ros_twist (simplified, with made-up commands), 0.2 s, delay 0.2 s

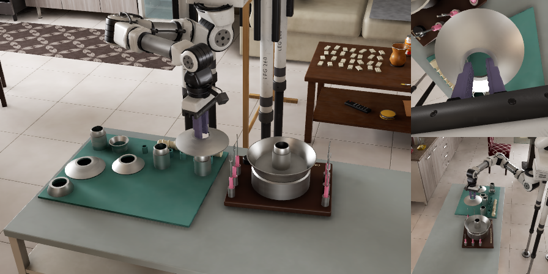R 705 106 206, 0 1 -100, 98 -20 0, 22. Base. Camera 1972 572 1024, -80 -29 -53, -32 95 -4

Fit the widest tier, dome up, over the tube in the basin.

twist: {linear: {x: -0.076, y: 0.230, z: 0.019}, angular: {x: 0.00, y: 0.00, z: 0.00}}
gripper: {position: 0.024}
cmd_vel: {linear: {x: 0.000, y: 0.000}, angular: {z: 0.00}}
